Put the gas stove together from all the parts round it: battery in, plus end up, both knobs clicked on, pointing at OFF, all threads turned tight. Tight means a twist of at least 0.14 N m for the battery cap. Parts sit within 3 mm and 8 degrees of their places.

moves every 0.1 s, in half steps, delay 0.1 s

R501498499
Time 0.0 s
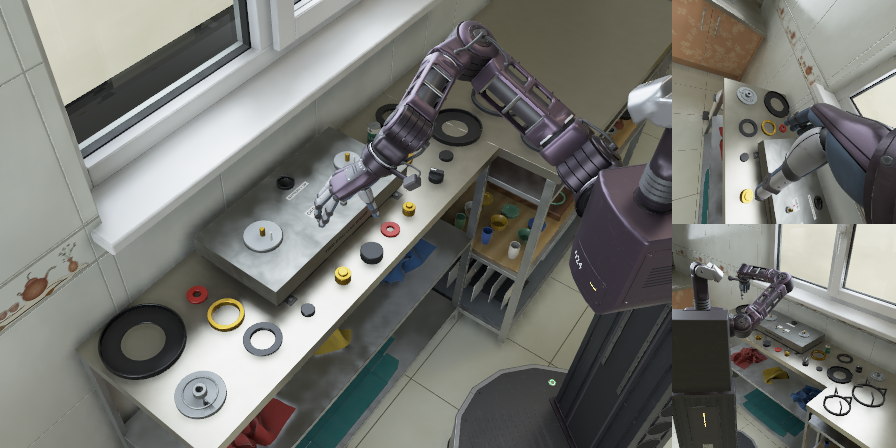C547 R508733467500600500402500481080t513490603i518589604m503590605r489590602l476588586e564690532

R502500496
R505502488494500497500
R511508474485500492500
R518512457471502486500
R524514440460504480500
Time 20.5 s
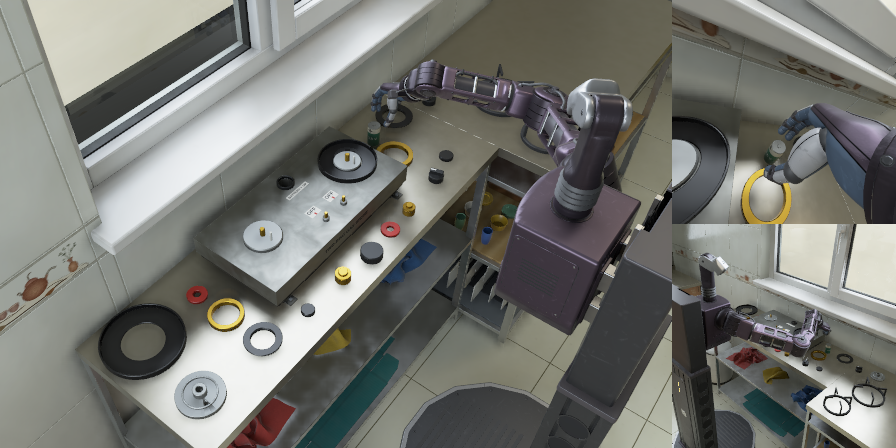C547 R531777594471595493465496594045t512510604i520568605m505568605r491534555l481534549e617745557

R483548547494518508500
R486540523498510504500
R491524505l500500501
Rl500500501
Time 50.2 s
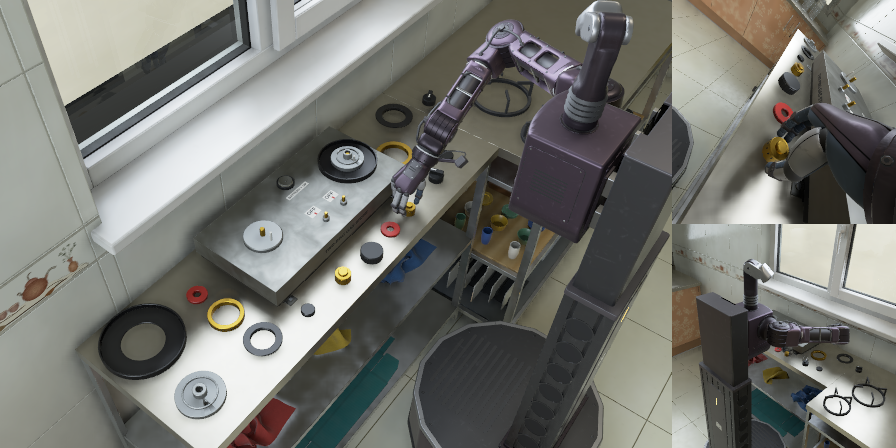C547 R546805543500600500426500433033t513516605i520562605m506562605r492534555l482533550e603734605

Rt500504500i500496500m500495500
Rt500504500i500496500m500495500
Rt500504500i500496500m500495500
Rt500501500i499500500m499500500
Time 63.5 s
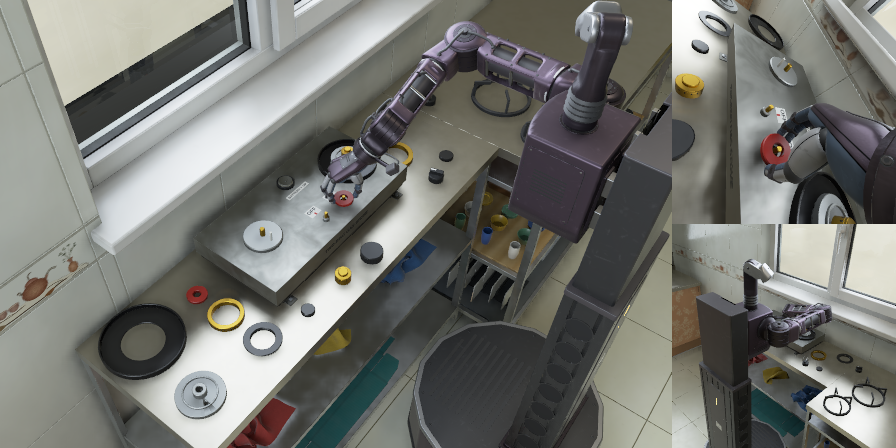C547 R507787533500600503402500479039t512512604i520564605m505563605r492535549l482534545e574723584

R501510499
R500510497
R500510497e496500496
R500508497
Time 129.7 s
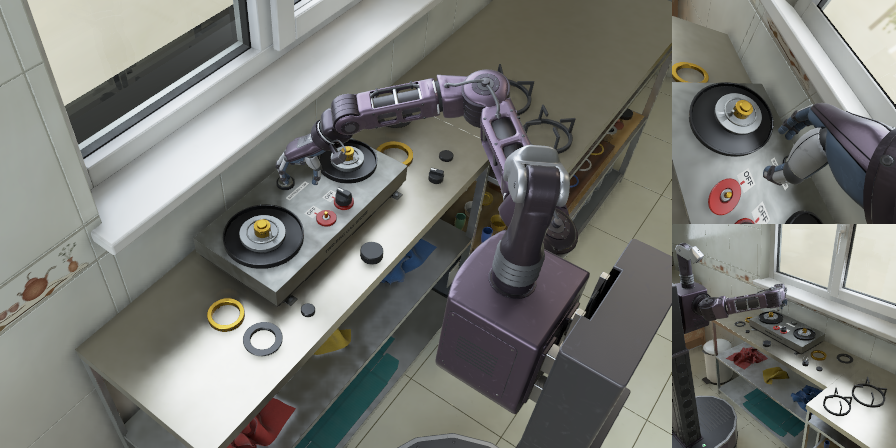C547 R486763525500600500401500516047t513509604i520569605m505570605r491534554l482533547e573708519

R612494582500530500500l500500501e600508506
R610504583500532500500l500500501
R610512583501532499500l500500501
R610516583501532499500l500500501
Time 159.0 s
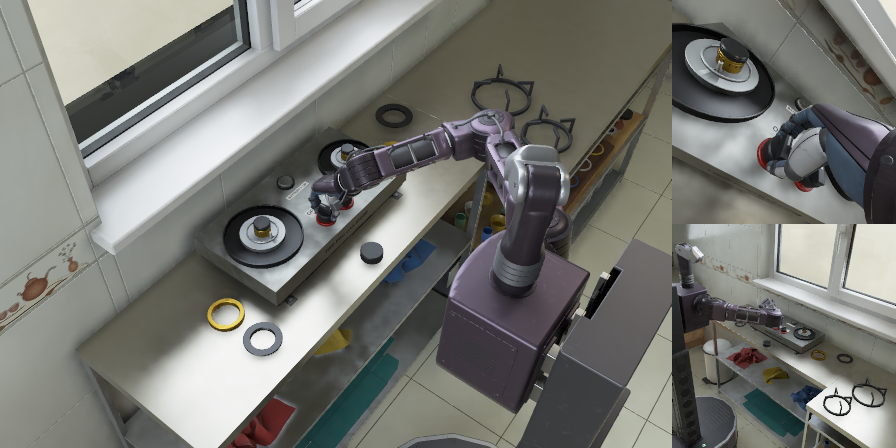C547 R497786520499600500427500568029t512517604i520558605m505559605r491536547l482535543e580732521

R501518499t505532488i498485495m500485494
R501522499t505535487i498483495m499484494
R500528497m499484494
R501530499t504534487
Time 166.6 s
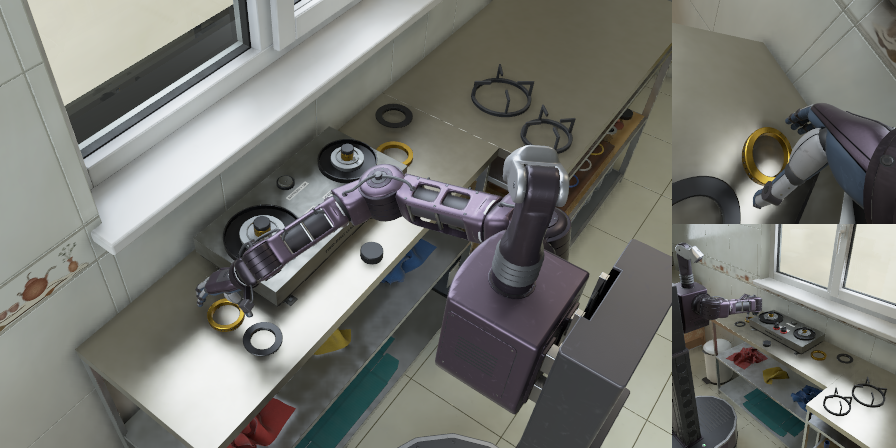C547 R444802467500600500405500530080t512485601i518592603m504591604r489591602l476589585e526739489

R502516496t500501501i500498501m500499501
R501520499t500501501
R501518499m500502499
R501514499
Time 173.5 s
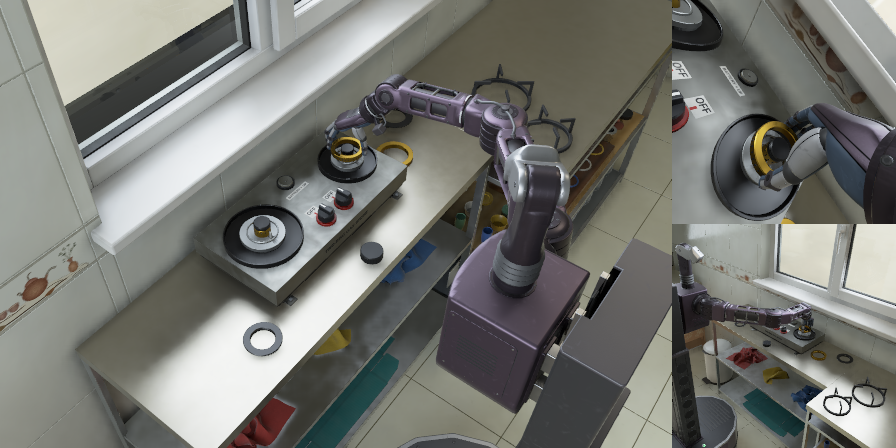C547 R509780566500600500405500531070t512499605i517582606m503581605r490577602l477578591e585729522

R500506497
R500508497
R500508497
R500508497
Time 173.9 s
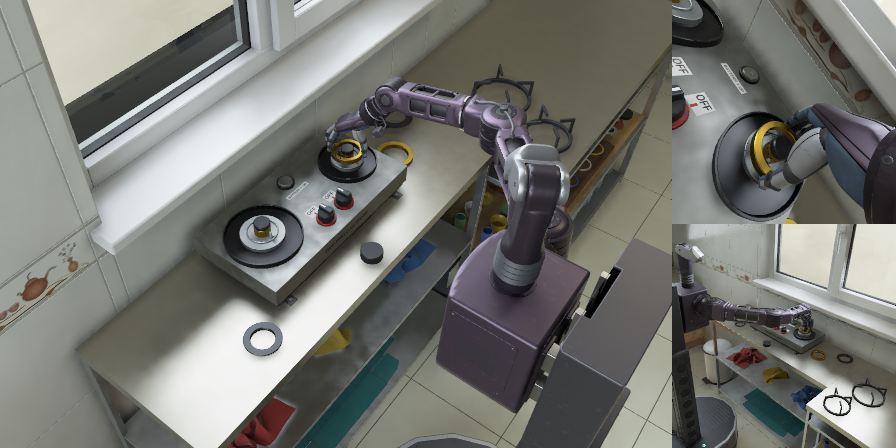C547 R509782566500600500405500531070t512499605i517582606m503581605r490577602l477578591e585729522

R500506497
R500506497
R502504496
R502502496
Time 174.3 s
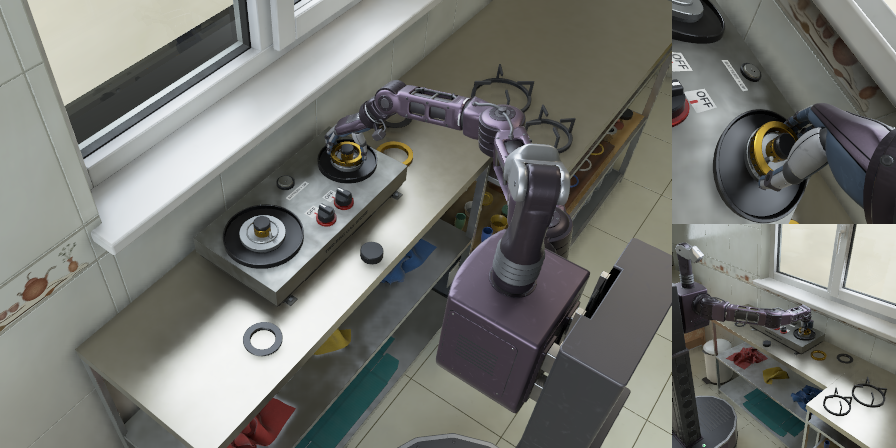C547 R509784566500600500405500531070t512499605i517582606m503581605r490577602l477578591e584730522

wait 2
Rt500511501i500493501m500495500
Rt500501500i500499500m500499500
Rt500498500i500502500m500502500r500502500l500502499
R500496497t500496500i500504499m500505500r500505500l500504498
R499474496t500491498i500509497m500510499r500513499l500511494
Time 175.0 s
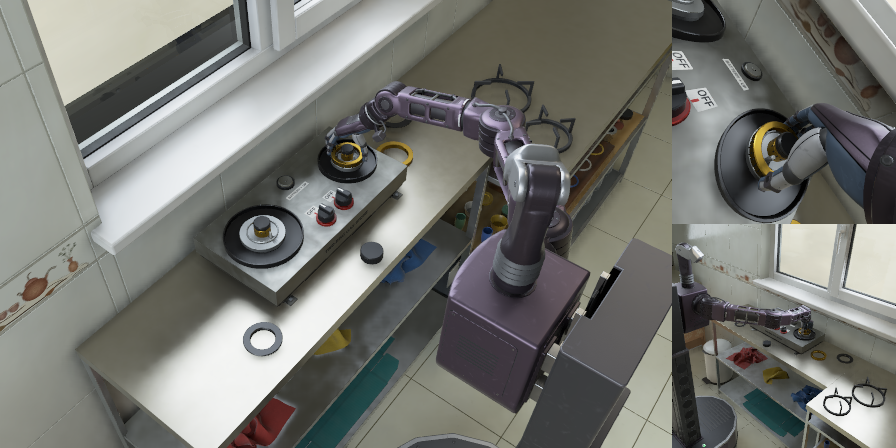C547 R510785566500600500405500531075t512496604i517584605m503583605r490578602l477578591e585730522

R495450488t500491498i500508497r500512499
R486438461t500494498i500504499m500505499
R475442428m500501500
R464456398r500501500
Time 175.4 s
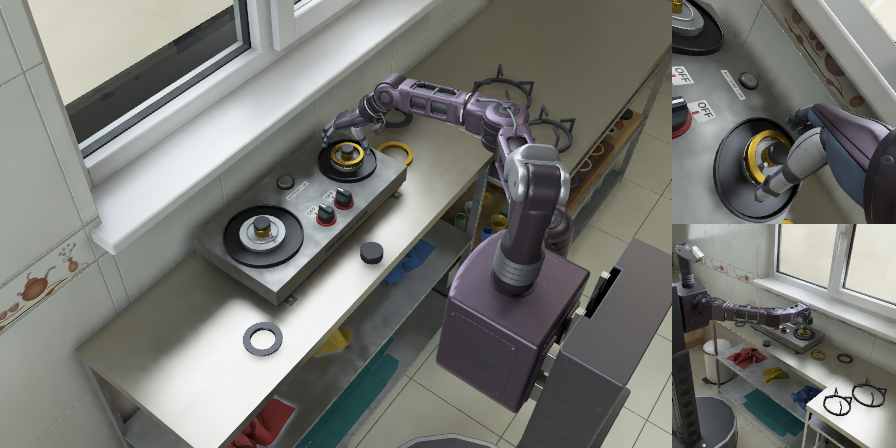C547 R508776562500600500405500531080t512488603i517592603m503592604r489591601l477586587e587725522

R455468382e507476502
R453482373e492478500
R453492373e479486500
R453502373499500501500e467496500
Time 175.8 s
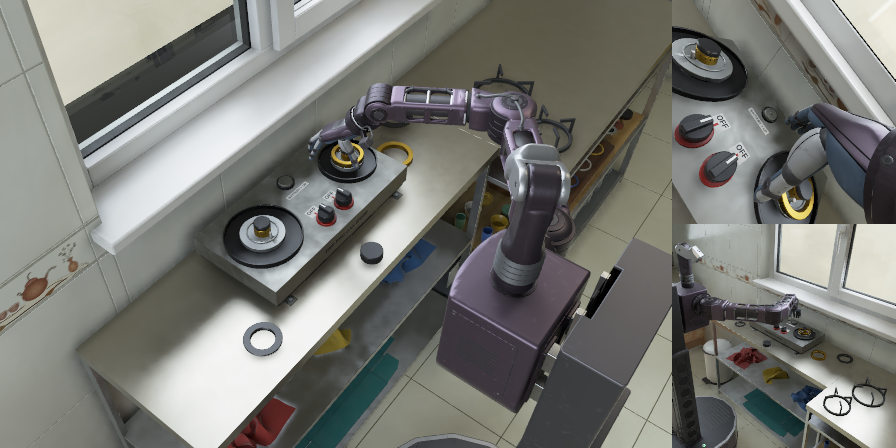C547 R500770542500600501405500531080t512488602i517591603m503591604r489592601l477586586e588722522

R450506373e455500498
R451512372e445504496
R451516374e437506493
R452520376e424510488
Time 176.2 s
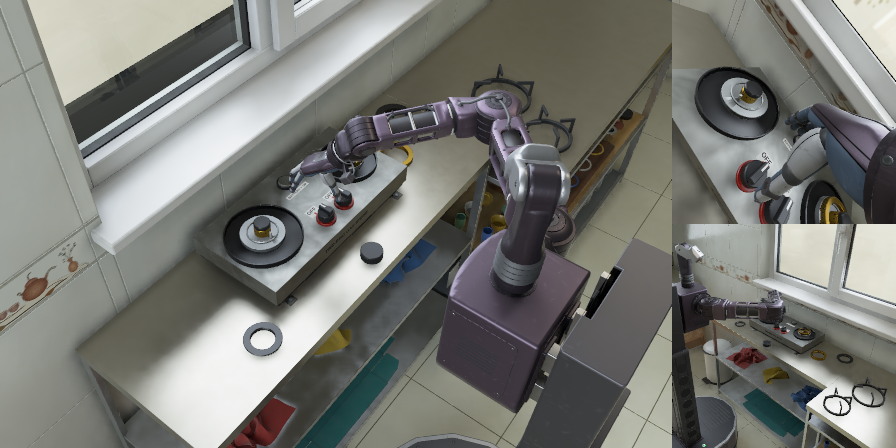C547 R489772514500600500405499531080t512488602i517591603m503591604r489592601l477587586e576722521

R454524374e416512482
R455528376
R455534379
R454538377
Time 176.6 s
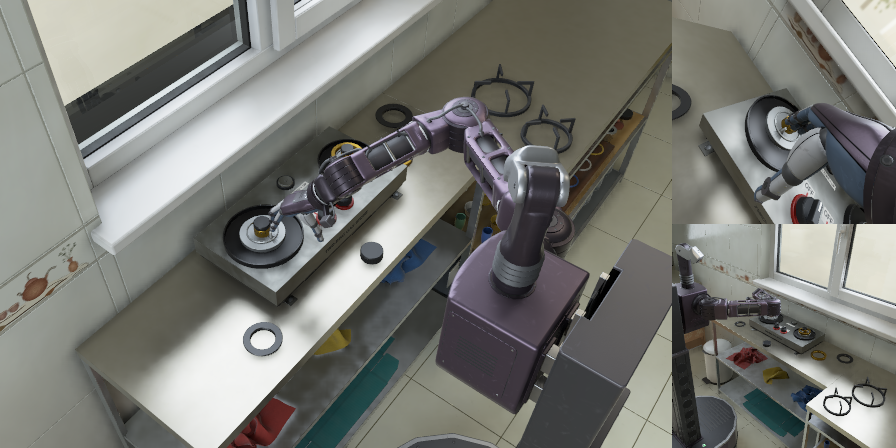C547 R480777490500600500405500531080t512488602i517591603m503591604r489592601l477587586e558725516

R454544380
R456552383e408536440
R459558389
R464564400
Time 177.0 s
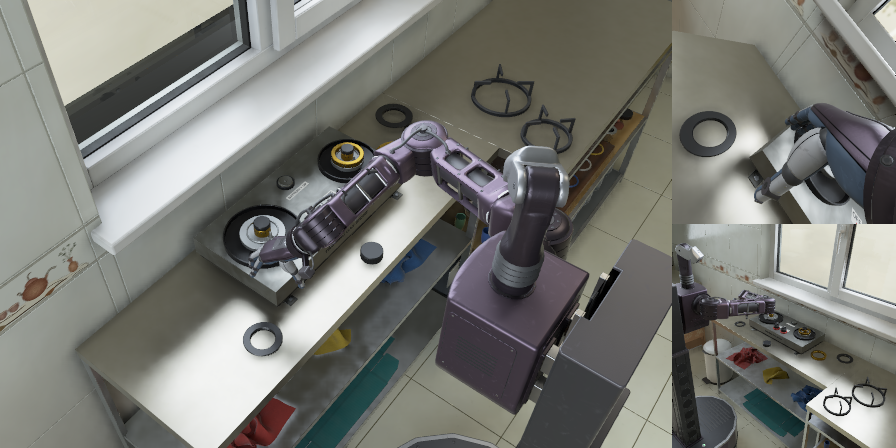C547 R472785469500600500405500531080t512488602i517591603m503591604r489592601l477587586e544731508

R470568416
R481562447
R493552474
R499530493
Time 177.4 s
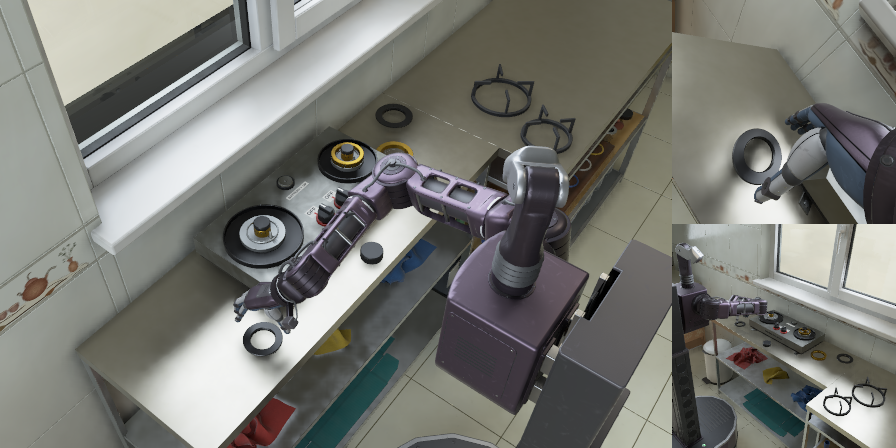C547 R465800452500600500405500531080t512488602i517591603m503591604r489592601l477588586e532742495

hold
hold
R501500499501500501500
hold
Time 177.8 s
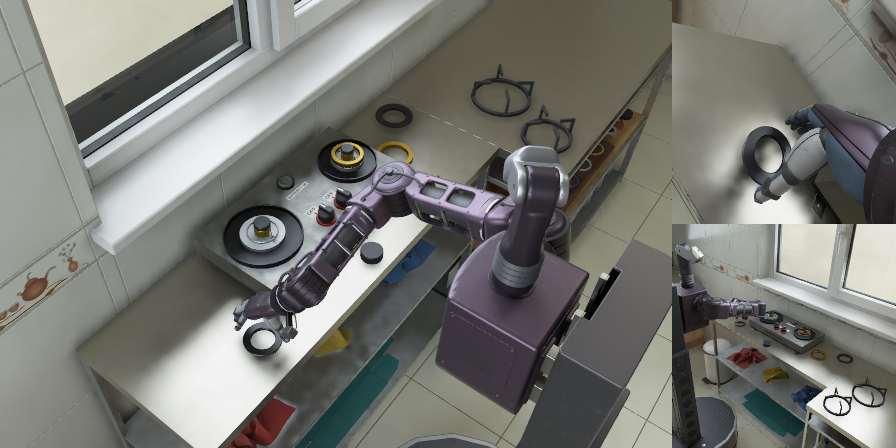C547 R465802452500600500405500531080t512487602i517591603m503591604r489592601l477588586e532744495

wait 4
R500500500
hold
hold
hold
R499506499
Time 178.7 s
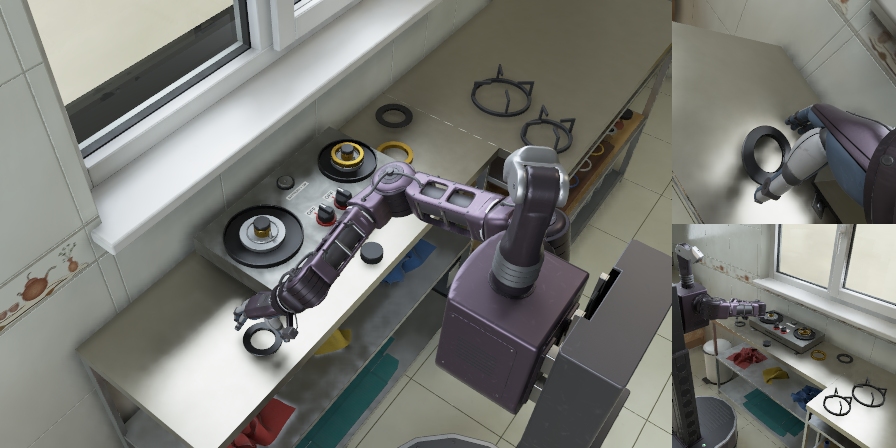C547 R465803452499600500405499531080t512487602i517591603m503591604r489592601l477588586e532744495

R499512499
R500516497e499504496
R500516497e499504496
R500514497e500504497
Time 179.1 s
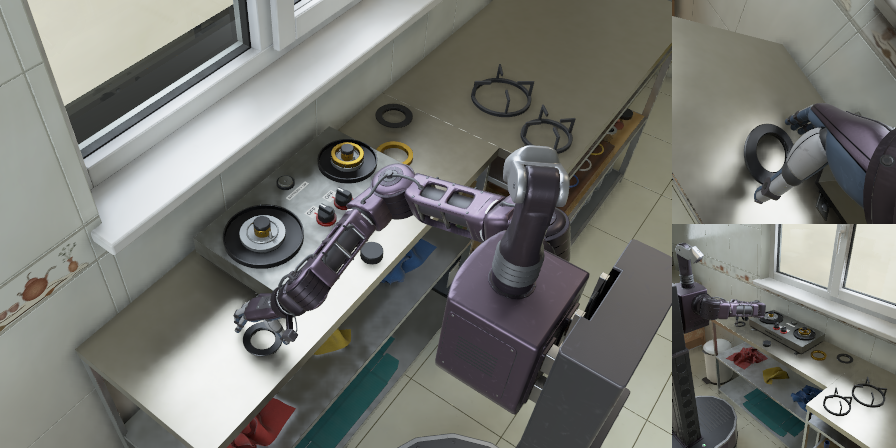C547 R465805453499600500405499531080t512487602i517591603m503591604r489592601l477588586e532745494

R500512497
hold
hold
hold
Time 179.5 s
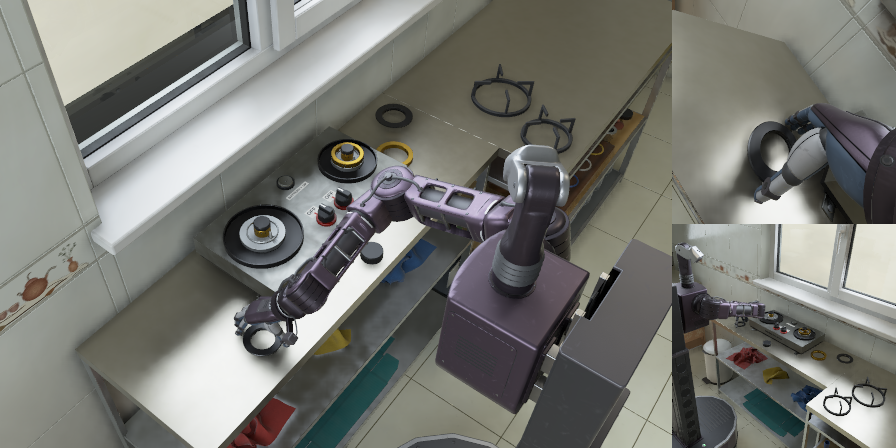C547 R465807452499600500405499531080t512487602i517591603m503591604r489592601l477588586e532745494

Rt500505502i500494502m500495501r500495501l500496502
R501500499500498500500
Rl500496502
R501500499500500500500t500503501i500494500m500494500r500495500l500495502
Rt500498499l499495502
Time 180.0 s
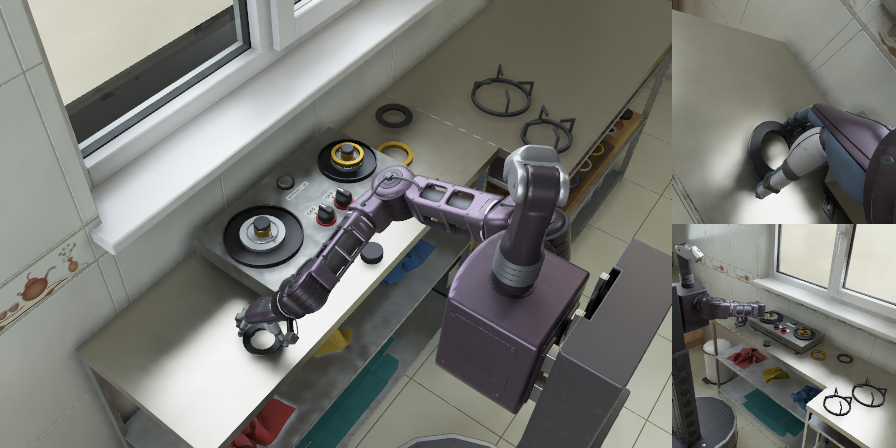C547 R465807452499600500405499530080t512491604i517586605m503587605r489587602l478581589e532745494

Ri500501500m500495500r500496500l499494502
Ri500502500m500495500r500495500l499495501
Rm500494500r500495500l500497500
Rm500495500r500495500l500499499
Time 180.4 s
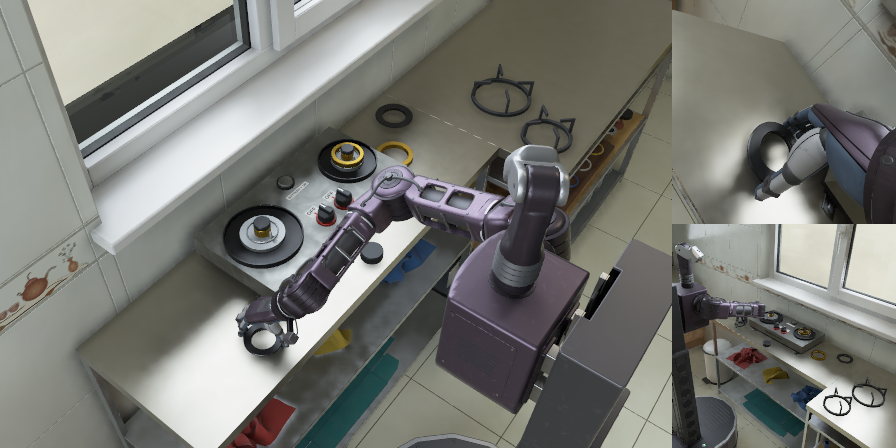C547 R465807452499600500405499531080t512489603i517585605m503580605r490580602l478570593e532746494

Rt500508502i500499500m500499500l499506498
Rt500514503i500496501l499509497
Rt500518503i500494501m500498500
Rt500516503i500493502m500494500
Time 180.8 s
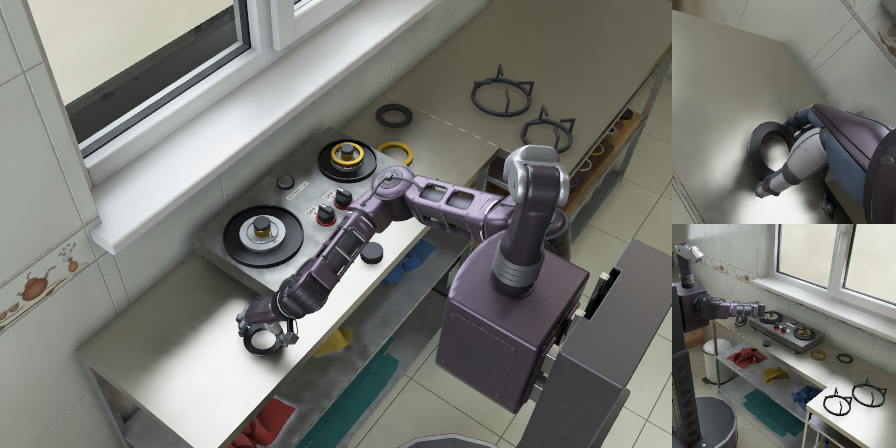C547 R465807452499600500405499531077t513493604i517584605m503581605r490577602l478573592e532746494

R499498499t500514502m500492500
Ri500492502
R499496499
R499496499
R499494499
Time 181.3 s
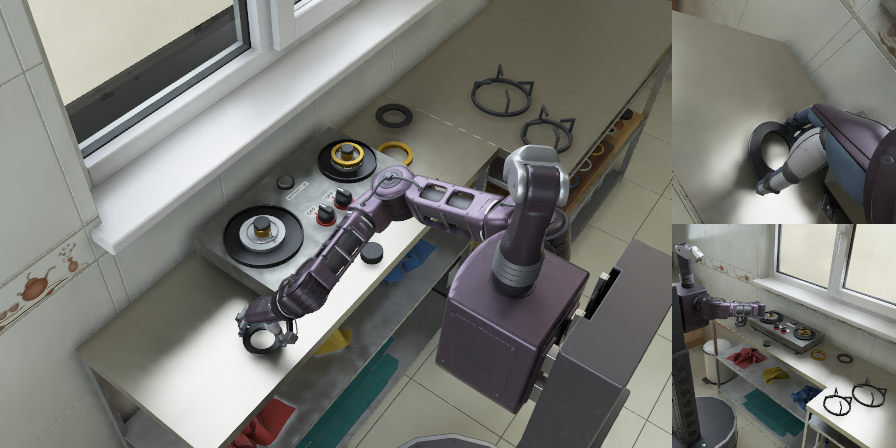C547 R465807452499600500405499531076t513494604i518583606m503581605r490577602l477575592e532745494

R500494497
R501492499
R501490499
hold
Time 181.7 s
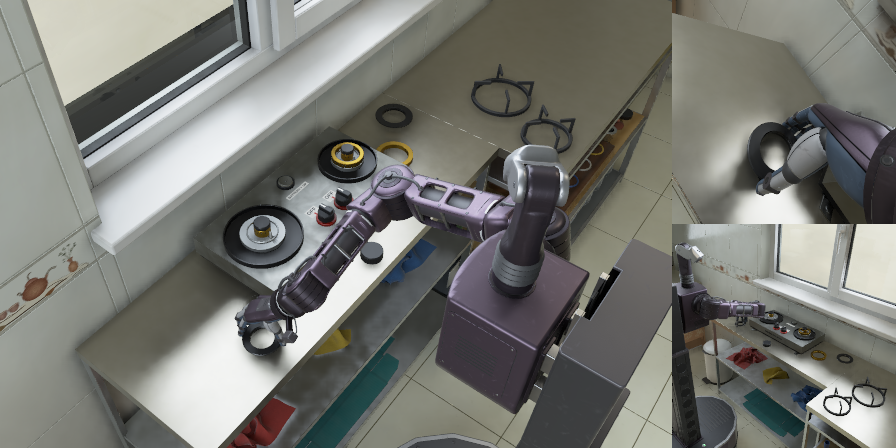C547 R465806453499600500405499531076t513494604i518583606m503581605r490577602l477575592e532745495

hold
R500498497
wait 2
R501480499
R501458501
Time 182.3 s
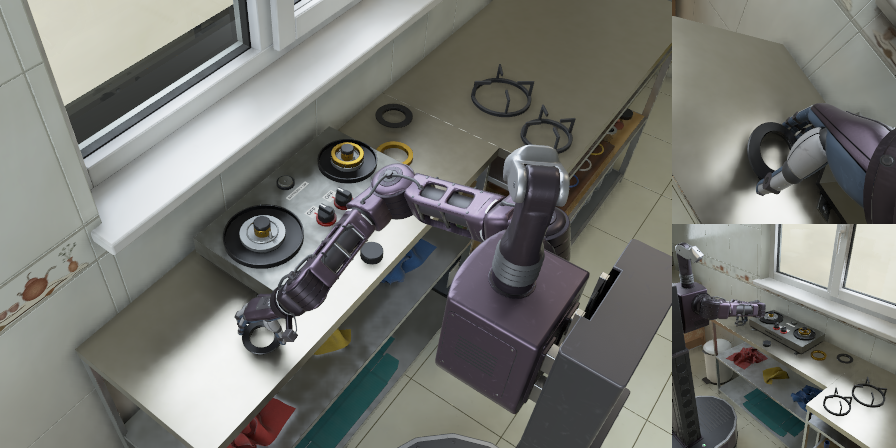C547 R465805452499600500405499531076t513494604i518583606m503581605r490577602l477576591e532744495

R504436507
R506426516500502500500e506444524
R513414529e514420533
R518408543
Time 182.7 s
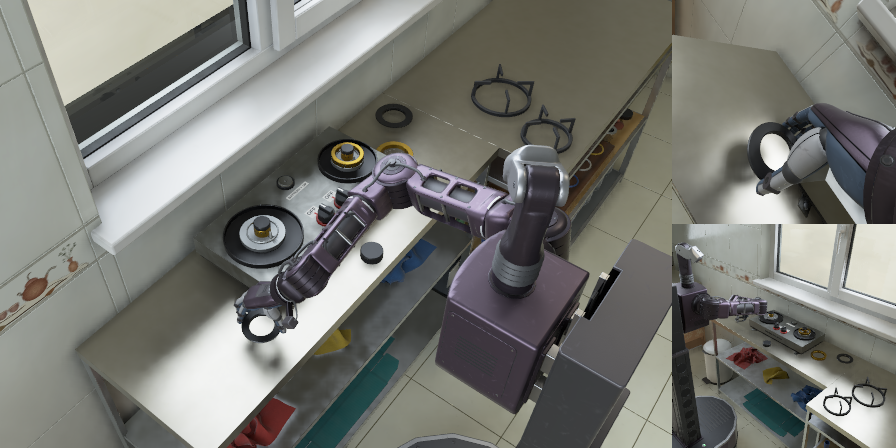C547 R465794454499600500405499531076t513494604i518583606m503581605r490577602l477576591e533738498

R524412559499500499500
R529426571t499513502i498493501m501492500
R534440582497500500500
R536454591
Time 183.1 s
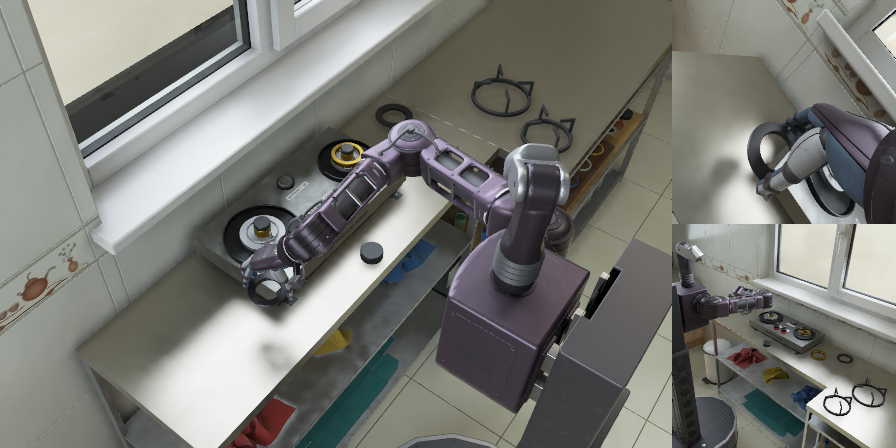C547 R470778465499600499405499531076t513494604i518583606m503581605r490577602l477576591e541725506

R539466597
R539476600
R540486598500500500500
R539492600e582492528
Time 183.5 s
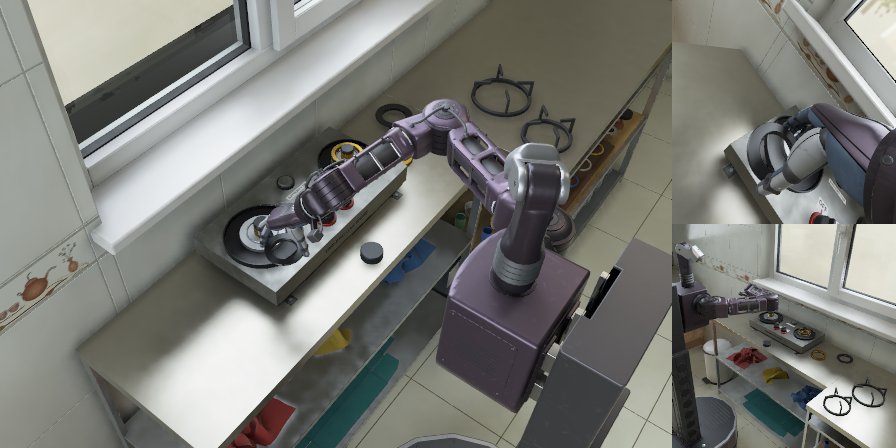C547 R477771485499600498405499531076t512493604i516583606m504580605r490577602l477577591e557721516

R540496598497500500500e580492522
R540496601
R542496600
R542496600
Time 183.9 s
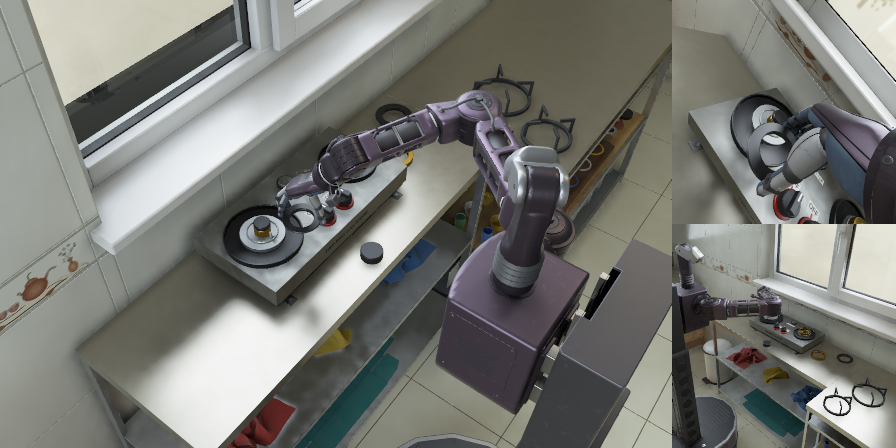C547 R485770505499600497405500531076t512493604i516583606m504580605r490577602l477577591e572720520

R543500598500500500500
R543500598
R543498601499502501500e542500502
R542498600e534498499
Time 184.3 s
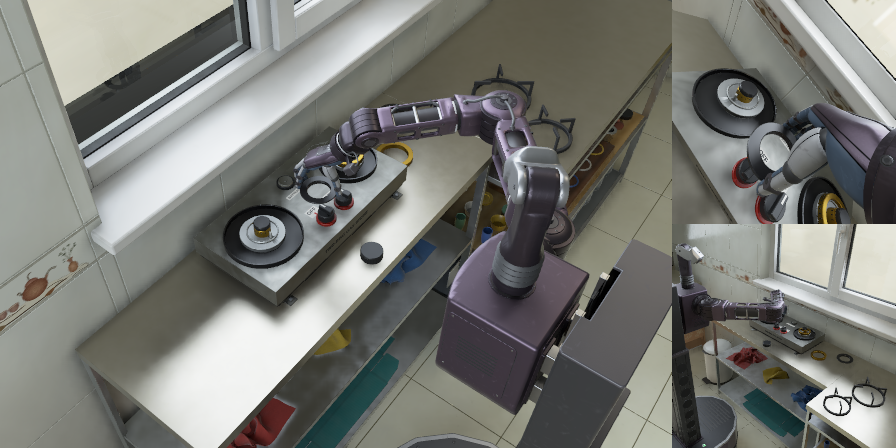C547 R495770528498600496405500531076t512493604i516583606m504580605r490577602l477577591e586722522

R542498600
R542500597
R540498601500500500500
R536500600t500513502i501494501
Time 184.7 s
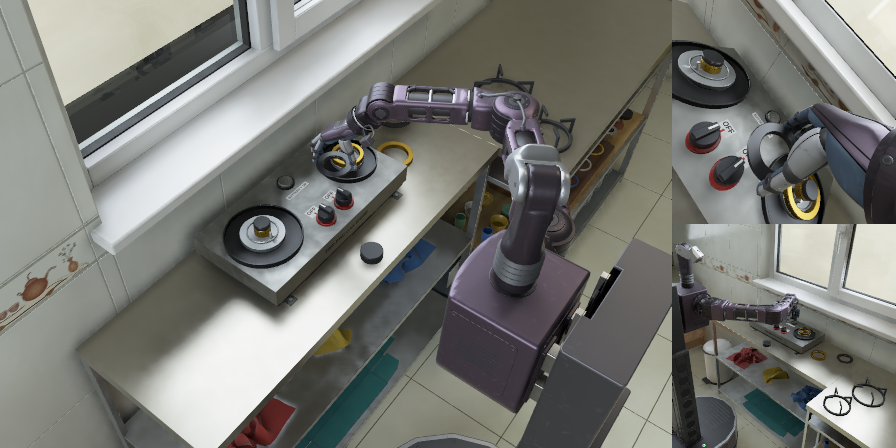C547 R503770548498600495405500532076t512493604i516583606m504580605r490577602l477577591e590723522

R529514589
R520528576500500500500
R513542547
R505546520
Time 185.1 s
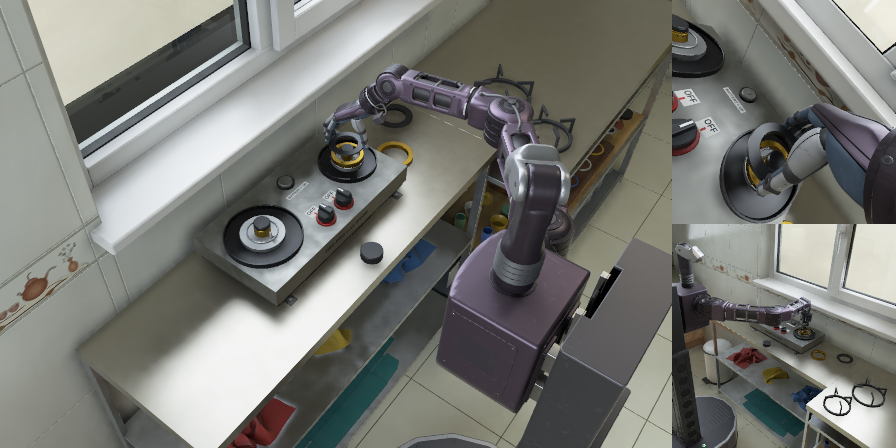C547 R509774566498600494405500532076t512493604i518583606m504580605r490577602l477577591e584727522

R501530501
R500510497
hold
hold
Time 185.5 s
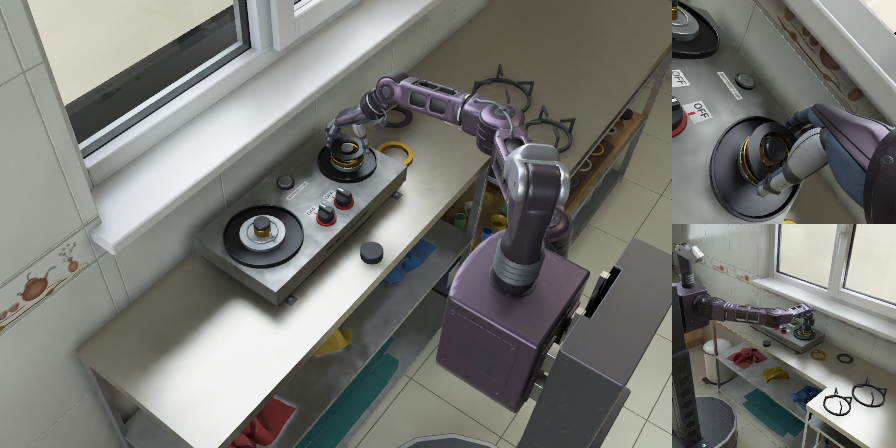C547 R509779567498600494405500532076t512493604i518583606m504580605r490577602l477577591e584729522

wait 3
R500496494t501513502i499494501
hold
R500496497
hold
hold
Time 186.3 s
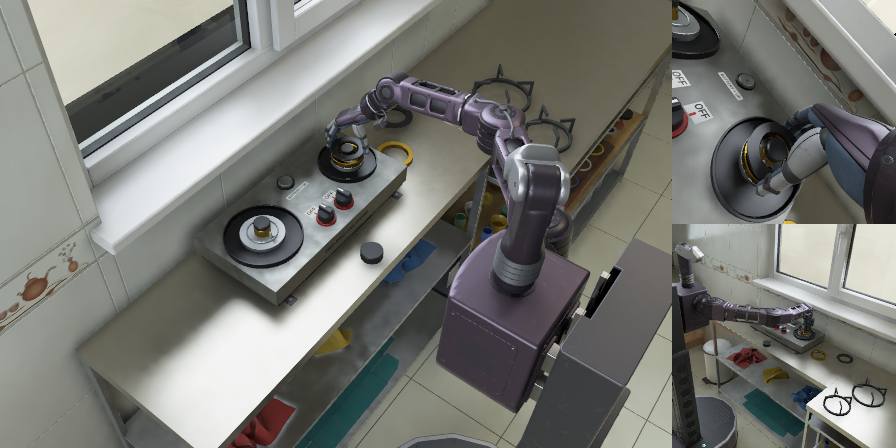C547 R509779567498600494405500532076t513493604i517583606m504580605r490577602l477577591e584729522

R500498497
R500500500500498497500
hold
R499502499500500497500
R500504497
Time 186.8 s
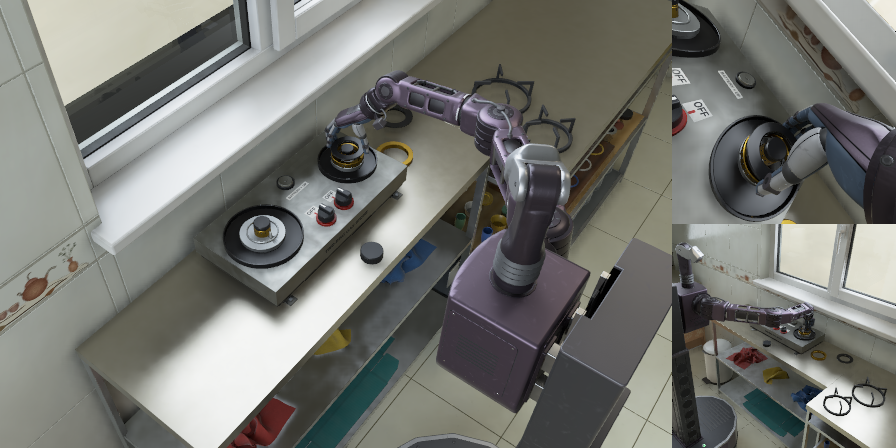C547 R509779567499600494405501531076t513493604i517583606m504580605r490577602l477577591e582729522

R502506496
R502506496
R500506497
R500506497
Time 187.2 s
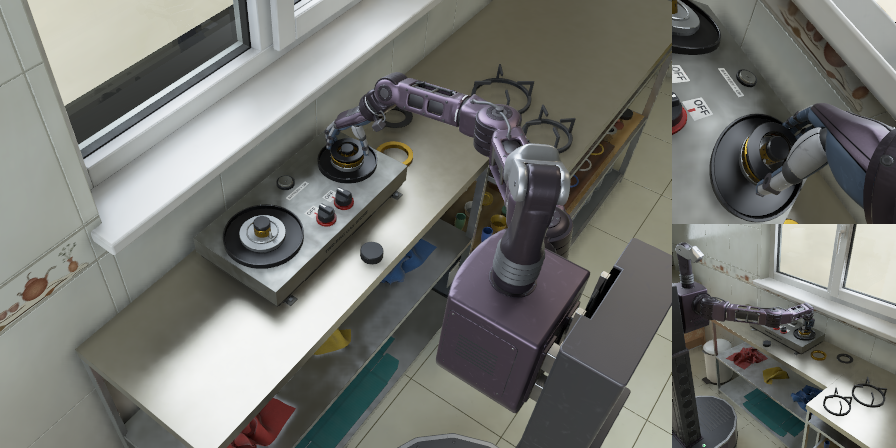C547 R509781567500600494405502531076t513493604i517583606m504580605r490577602l477577591e582730521

R500508497
R500506497
hold
hold
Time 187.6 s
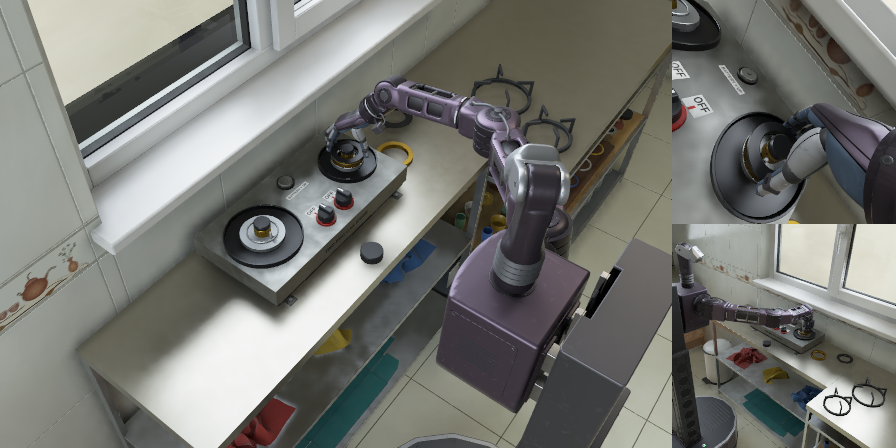C547 R509783567500600494405501531076t513493604i517583606m504580605r490577602l477577591e582730521

hold
hold
R503500497
hold
hold
R500500497
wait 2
Rt499506501i500497501m500497500l500501500
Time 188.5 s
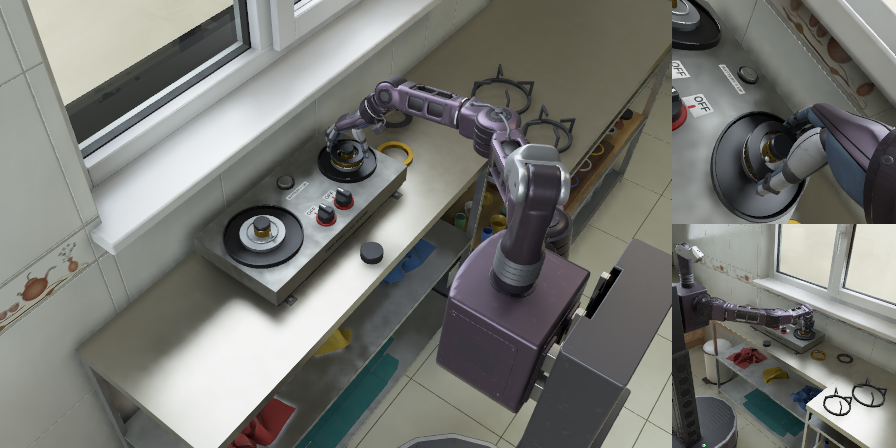C547 R509783567499600494405501531077t513493604i517584606m504580605r490577602l477577591e582730521

Rt501500500i500499500m500500501l500501500
Rt500498500i500502500m500502500r500502500l500502499
R500496497t500496499i500504499m500504500r500505500l500503499
R501476499499504501500t500493497i500510496m500513497r500515498l500512494
R506452500499510501500t500486493i500518490m500522491r500524492l499523485e514472504
R524442508496522501500t499480487i500521487m500522488r500524489l498524482e528466504
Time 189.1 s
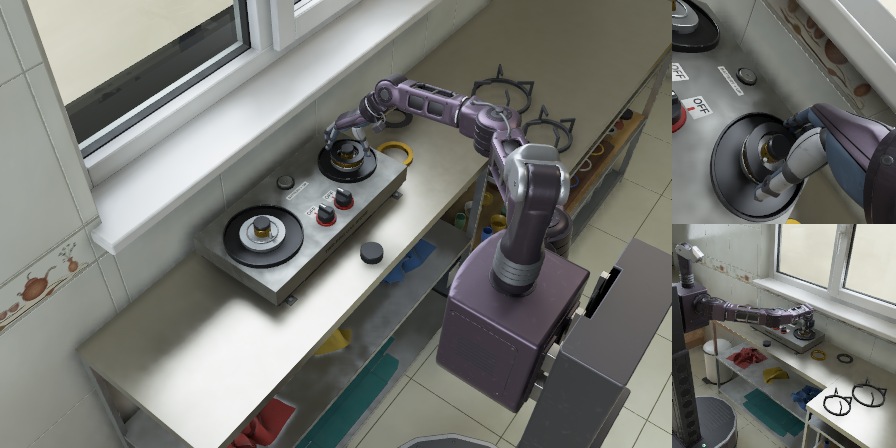C547 R509780568499600493406501533080t513487602i517588604m504589604r489587602l477584588e582730521

R542450519493532504500i500517488m500515490e542470502
R561478534490546507500t500490491i501512489m500510492r500509493
R570506547488556508500i501505495r500506495l499504495
R571528555487562509500m500503498
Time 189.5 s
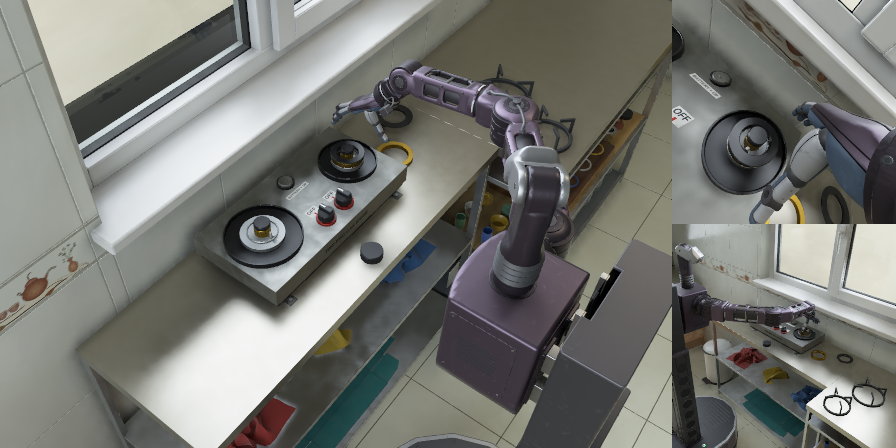C547 R520774574493599488420501560080t513469590i518610590m504610591r489608590l475603572e592725522

R567540556488564511500
R561552550491566514500
R560562546492566515500
R552574534494560514500
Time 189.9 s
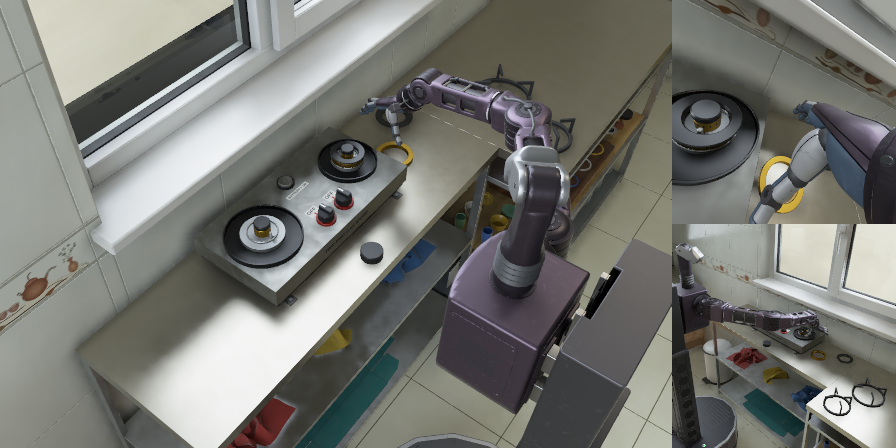C547 R532784585478597487454501589080t513469589i518610590m504611591r489611588l474604571e598728521

R537576523497550511500
R521568511498534507500
R508552503498520504500
R501528499
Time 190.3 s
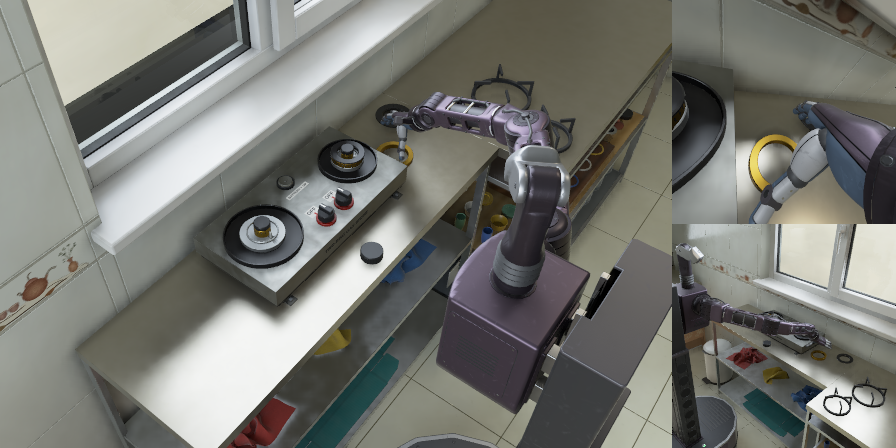C547 R538797588470595492478502598080t513469589i518610590m504611591r489611588l474604571e598733521

hold
hold
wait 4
R497496497
hold
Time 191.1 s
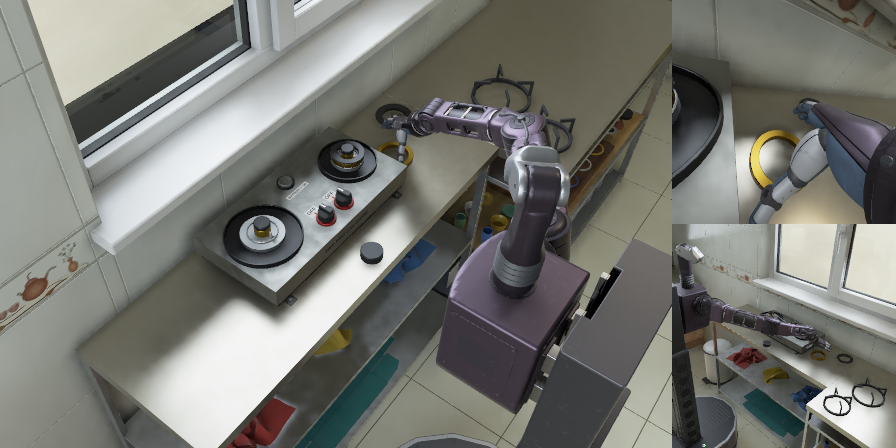C547 R537799588469595492479502598080t513469589i518610590m504611591r489611588l474604571e597734521

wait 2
Rt496504504i502498502m500499502r498498502l498496504
Rt496509507
Rt497511508l498496504
Rt498510507i501498502m500498502r499498502l499496504
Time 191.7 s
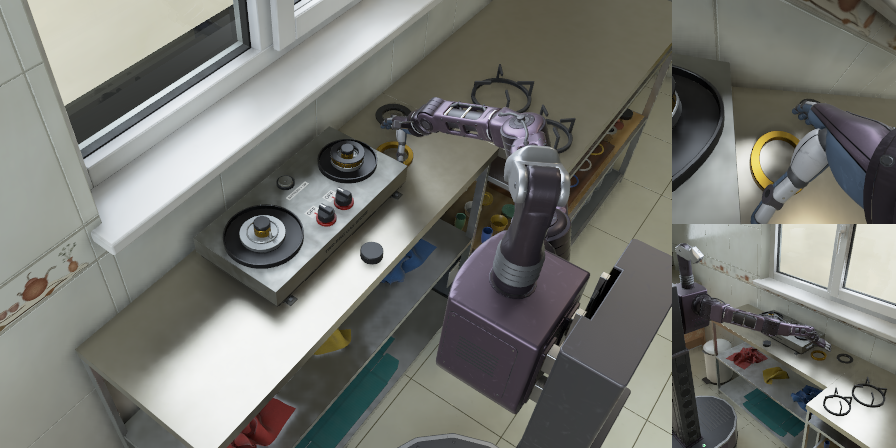C547 R537799588469595492479502598080t510474593i520608592m504610593r488609590l473600576e597734521

Rt499508505m500498502l500496503
Rt499507504i500498502m500498502r500498502
Rt498507503m500498502r500498502l500499501
Rt499506503i500498502m500498502
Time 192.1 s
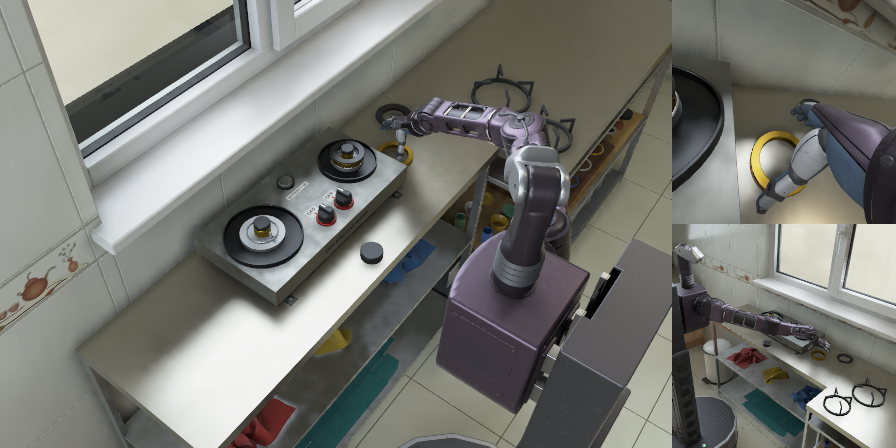C547 R537799588469595492479502598080t508484600i520606594m504608595r487607592l474593582e597734521

Rt499504502m500498502r500498502
Rt498502501i500498502m500498502
Rt494502500m500498502r500498502
Rt494501499m500498502l500499500
